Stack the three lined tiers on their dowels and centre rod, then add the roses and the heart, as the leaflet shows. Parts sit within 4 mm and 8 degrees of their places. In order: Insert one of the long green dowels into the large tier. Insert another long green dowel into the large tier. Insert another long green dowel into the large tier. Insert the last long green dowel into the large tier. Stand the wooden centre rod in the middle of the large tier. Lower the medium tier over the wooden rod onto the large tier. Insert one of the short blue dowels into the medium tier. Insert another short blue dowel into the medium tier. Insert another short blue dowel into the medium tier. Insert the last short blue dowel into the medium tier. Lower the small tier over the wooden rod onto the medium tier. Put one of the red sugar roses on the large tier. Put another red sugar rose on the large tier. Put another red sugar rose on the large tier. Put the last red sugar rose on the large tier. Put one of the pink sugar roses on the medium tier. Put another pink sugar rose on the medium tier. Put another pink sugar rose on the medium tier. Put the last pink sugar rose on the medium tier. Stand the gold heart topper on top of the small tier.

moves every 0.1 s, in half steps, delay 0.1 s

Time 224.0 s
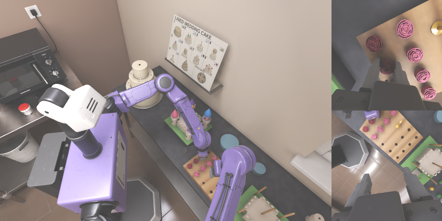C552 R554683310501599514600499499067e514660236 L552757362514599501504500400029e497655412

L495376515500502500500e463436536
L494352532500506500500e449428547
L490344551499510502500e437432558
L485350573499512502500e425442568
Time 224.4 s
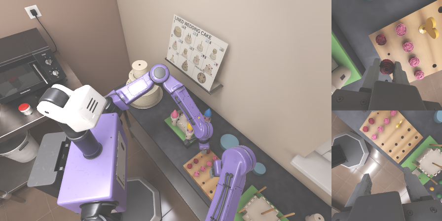C552 R554683310501599514600499499067e514660236 L551737365515599500502500400029e492646418

L481356591499514502500e417456576
L476368606500518500500e410472578
L473378617502520501500e406486577
L469390629502522501500e405500573
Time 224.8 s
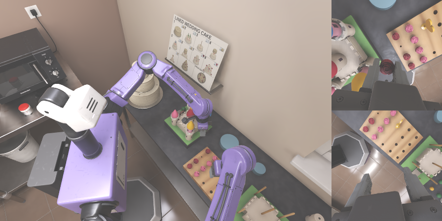C552 R554683310501599514600499499067e514660236 L548712381515599498493499400029e478638430

L469400637501522503500e407510567
L464410644501524503500e409520561
L463420648501524503500e413528554
L459428653501526503500e420536548
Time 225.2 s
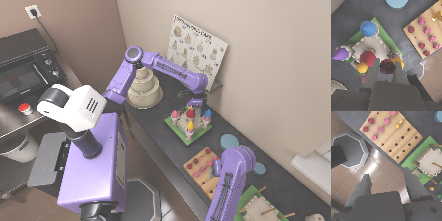C552 R554683310501599514600499499067e514660236 L542695404514599497480500402029e462639442

L456438656501526503500
L453446659502526501500
L449456660500524500500
L446464661502524501500
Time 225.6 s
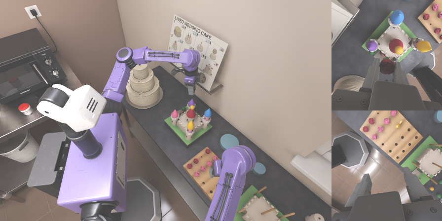C552 R554683310501599514600499499067e514660236 L535685430514599495465500406029e448645450

L442472662501524503500
L438480661501526503500
L434488659501526503500
L430496660502526501500
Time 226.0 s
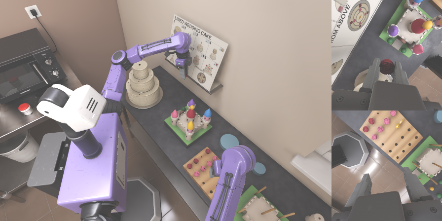C552 R554683310501599514600499499067e514660236 L525680457513599492452499412029e440652453

L426502659502526501500
L421506655502528501500
L416512651502530501500
L409516647502534501500
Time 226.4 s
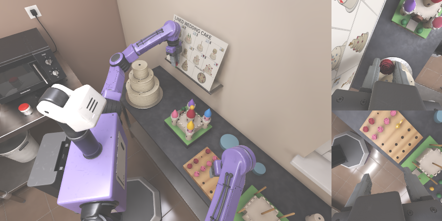C552 R554683310501599514600499499067e514660236 L512680483511599490438500421029e436656454

L400520642502536501500
L390520633501542503500
L381520623501548503500
L371520608502556501500
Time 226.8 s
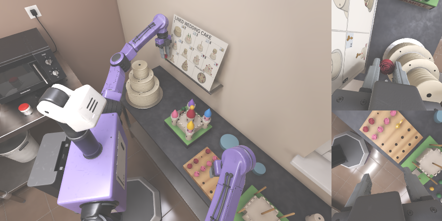C552 R554683311501599514600499499067e514660236 L495683507509599488422499437029e437656454

L364528591502560501500
L363548567504564501500
L371574549504562501500
L393610531502552501500
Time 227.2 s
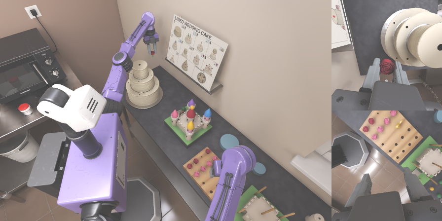C552 R554683310501599514600499499067e514660236 L473689521505599486405500468029e440654454

L419638518500540500500
L449652509499526502500
L470646503502516501500e452566499
L485620500502508501500e469542498
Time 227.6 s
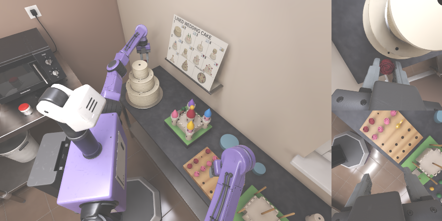C552 R554683311501599514600499499067e514660236 L459712525501599485400500490029e429668455

L492590499502504501500
L496552501
hold
L500504500
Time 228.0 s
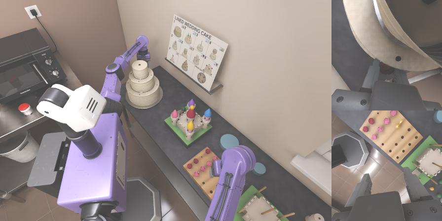C552 R554683310501599514600499499067e514660236 L458727525500599486400499493029e425673455

hold
hold
L498508499
L497516501
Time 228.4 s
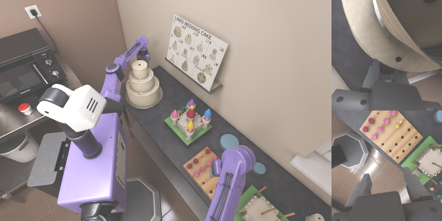C552 R554683310501599514600499499067e514660236 L458727525500599486400500493029e425674455

L497526501
L497528501
L499534502
L500536500
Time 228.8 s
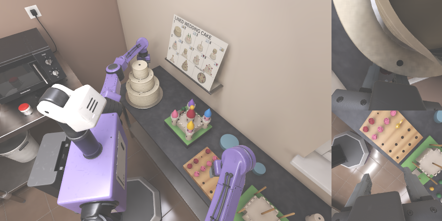C552 R554683311501599514600499499067e514660236 L458731525500599486400499493029e425674455

L500528500
hold
hold
hold
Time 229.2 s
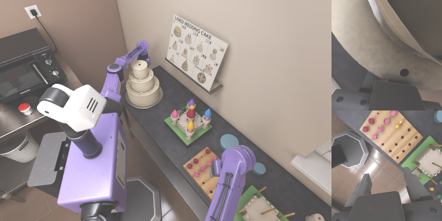C552 R554683311501599514600499499067e514660236 L458736525500599486400499493029e426674455

L500498500500500500510
hold
hold
hold
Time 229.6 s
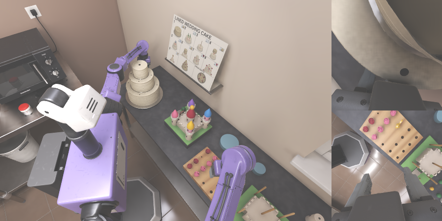C552 R554683310501599514600499499067e514660236 L458735525500599486400499493039e426674455

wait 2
L500480500
L502454501
L509412505501496498500
L518382508500492500500
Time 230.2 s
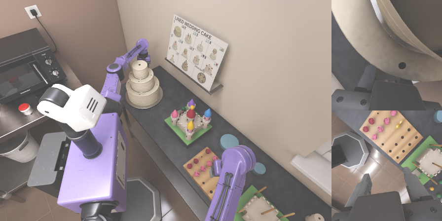C552 R554683311501599514600499499067e514660236 L458731525501599486400500493039e426674455

L538368506500482500500
L562374497497472501503
L583396470498458499500
L597418441498446499500
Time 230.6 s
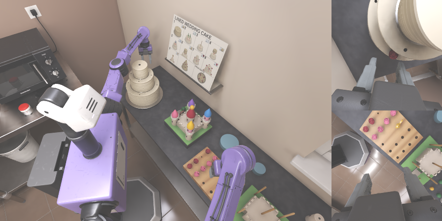C552 R554683310501599514600499499067e514660236 L465710526503599486402500481042e433665455

L597438407498440499500
L589450386498438499500
L581460366498440499500
L577464357499442497500
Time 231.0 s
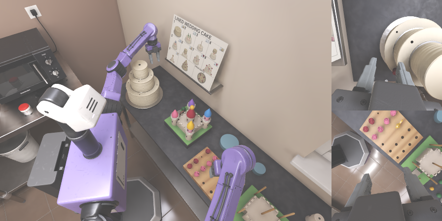C552 R554683311501599514600499499067e514660236 L481699511508599487414500449042e428669455

L574470349497446497500
L570474346497448497500
L569478346494450498500
L569480346496452499500
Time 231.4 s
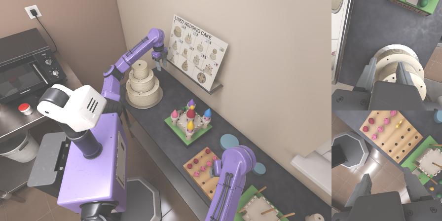C552 R554683310501599514600499499067e514660236 L494694486513599491434501424042e422676454

L569484344497454497500
L570488342497456497500
L570492342497460497500
L572496342496462499500
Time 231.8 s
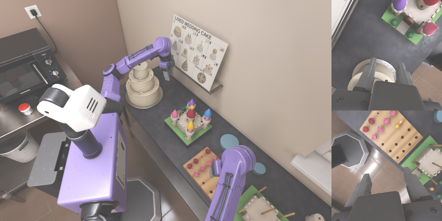C552 R554683310501599514600499499067e514660236 L506691460516599494458502409042e422675454

L574502343497464497500
L575506345497466497500
L577512346499470497500
L580516349499474497500
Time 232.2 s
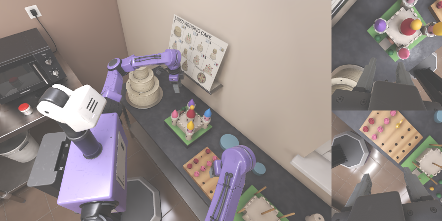C552 R554683310501599514600499499067e514660236 L519691434518598497478501402042e430666455

L584526350498478499500
L587532354497482497500
L588544358497486497500
L588552362499490497500e625450439
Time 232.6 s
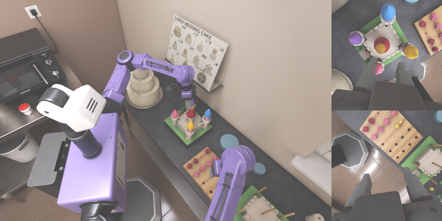C552 R554683310501599514600499499067e514660236 L533695409518598500491501400042e448651452

L588568369499494497500e625470431
L588580375499496497500e623490424
L583598386e613510423
L577614399e605528422
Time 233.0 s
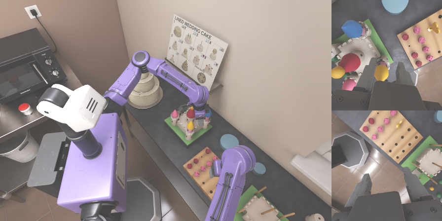C552 R554683310501599514600499499067e514660236 L548706387518598501496502400042e470644440

L565632416498502499500e592546429
L554644431498504499500e576560438
L539650452e560568450
L527648467499504497500e544568460
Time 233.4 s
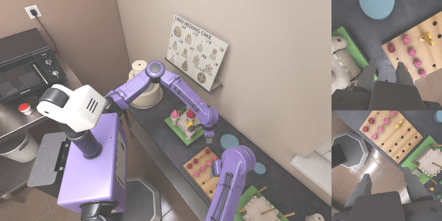C552 R554683310501599514600499499067e514660236 L559728373518598500495501400042e487650427

L516626482e530562472
L507596492
L503558499
L500528500
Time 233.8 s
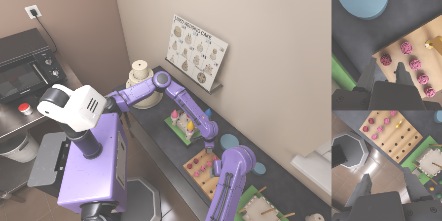C552 R554683310501599514600499499067e514660236 L562748370518598500494501400042e493661421

hold
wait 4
L499500502
hold
hold
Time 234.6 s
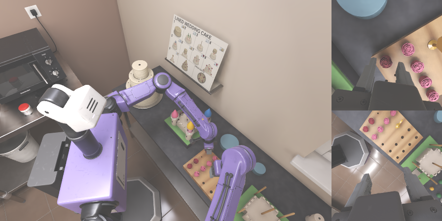C552 R554683310501599514600499499067e514660236 L562750370519598500494501400042e494662421

hold
L498516499
L498532499498500499500
L498546499
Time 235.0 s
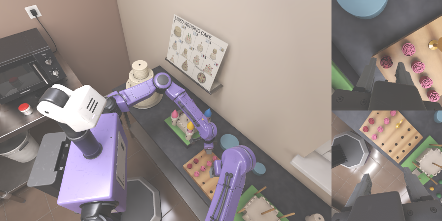C552 R554683310501599514600499499067e514660236 L562752370519598500494501400042e494662421

L500546500
L499532502
hold
hold
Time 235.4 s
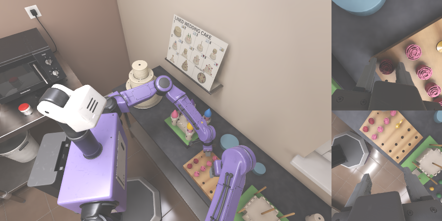C552 R554683310501599514600499499067e514660236 L562759370519598499494500400042e495666419

L498500499500500500494
hold
L501500498500500500491
hold
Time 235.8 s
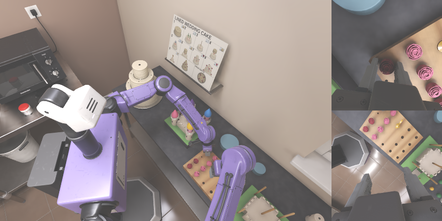C552 R554683310501599514600499499067e514660236 L561759370519598499494500400029e495666419

L501498498500500500497
L500498500
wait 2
L500482500e496496507
L499458502e492484512
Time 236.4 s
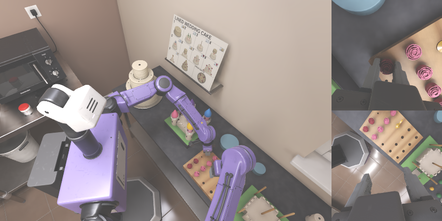C552 R554683310501599514600499499067e514660236 L562759370519598499494500400029e495666419

L499414504e485462520
L499380510500498500500e477442526
L497352522500492500500e469432532
L494344538500486500500
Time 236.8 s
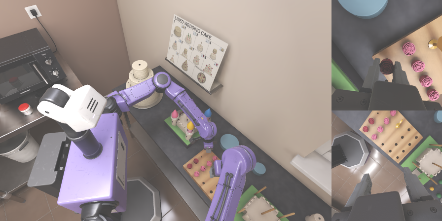C552 R554683310501599514600499499067e514660236 L562747371519598499494500400029e493661422

L489346560500480500500
L484354577500474500500e441436546
L477368598500466500500e434448550
L472384613499460502500e428460553
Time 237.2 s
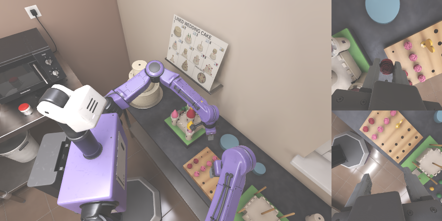C552 R554683310501599514600499499067e514660236 L560721379520598501504500400029e485648429

L465404629499454502500e422470555
L458424638499450502500e420482554
L449448645501446503500e415496555
L440468649501444503500e413510554
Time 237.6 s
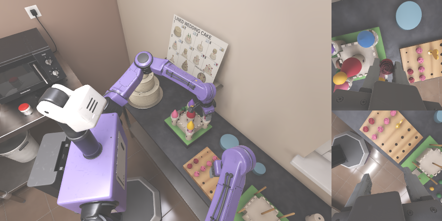C552 R554683310501599514600499499067e514660236 L555703399519598505529499404029e471643438

L431494650501442503500e411524553
L424512646500440500500e408538552
L419530642502438501500e407550548
L414542636502438501500e409562542
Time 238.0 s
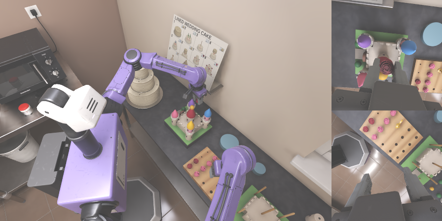C552 R554683310501599514600499499067e514660236 L544700424516598511559499419029e456646448

L410554629501436503500e411570534
L408560624499436502500e414580527
L405566619499432502500
L404566614501428503500
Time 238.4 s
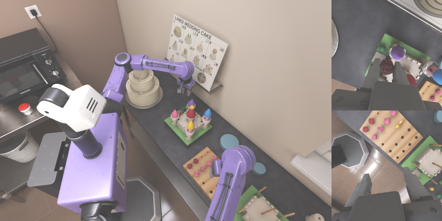C552 R554683310501599514600499499067e514660236 L529708447511598516584499445029e440658454

L402564609501424503500
L403560605501418503500
L403552599502412501500
L405544593502406501500
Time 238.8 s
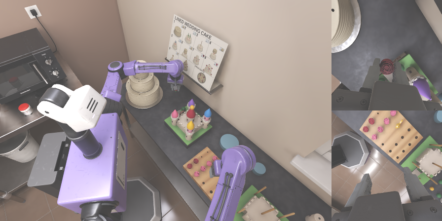C552 R554683310501599514600499499067e514660236 L513718465503598518599499486029e427672455

L407534588502400501500
L410524583499396502500
L415514576499394502500
L422508567501398503500
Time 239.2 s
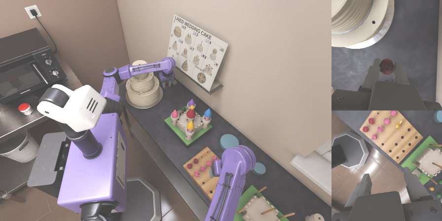C552 R554683310501599514600499499067e514660236 L497725480493598517591499541029e419680453

L440502550501420503500e486492498
L462500532502448501500e489480501
L476500517502468501500e489464503
L484500512502478501500e492448506
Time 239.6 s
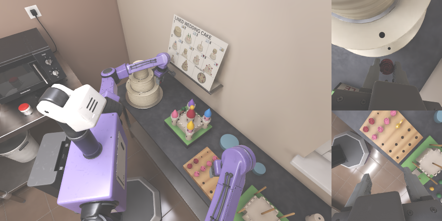C552 R554683311501599514600499499067e514660236 L486726490485598511560500580029e417679453

Re500502500 L486500510502480501500e494440504
Re498502499 L489498509500482500500e499438504
Re500502500 L487502508500480500500e502440501
Re500504500 L487502508499480502500e504442499
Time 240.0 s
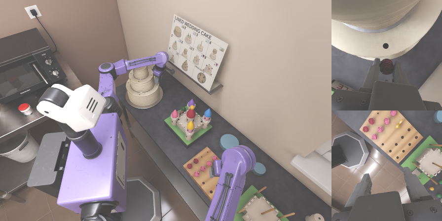C552 R554683310501599514600499499067e514660236 L483726492484598510549499587029e415670453

L489502509500480500500e507444498
L489508509500482500500e511452499
L491510508500484500500e509464499
Le507476498
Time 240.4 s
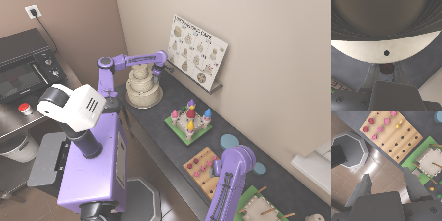C552 R554683310501599514600499499067e514661236 L481726493482598508538500592029e416661453

hold
hold
hold
hold
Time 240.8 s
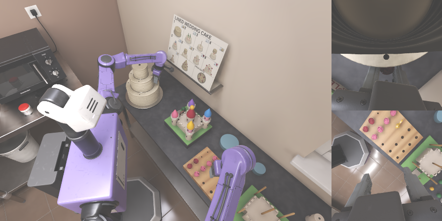C552 R554683310501599514600499499067e514661236 L481727494482598507534500594029e417658453

L503508499
L506516500
L506524500
L504528501
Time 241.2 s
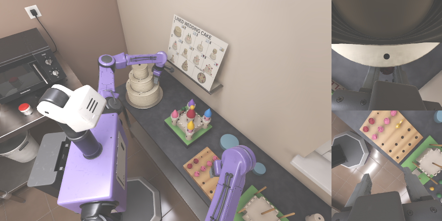C552 R554683310501599514600499499067e514661236 L481729494482598507534500594029e418658453

L502534501
L500538500
L500528500
hold
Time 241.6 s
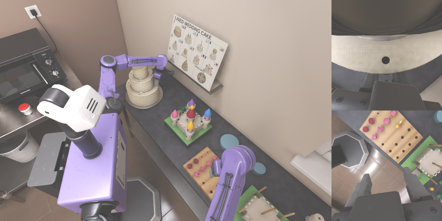C552 R554683310501599514600499499067e514661236 L482735494482598507534500594029e419660454

hold
hold
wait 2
L500500500500500500510
hold
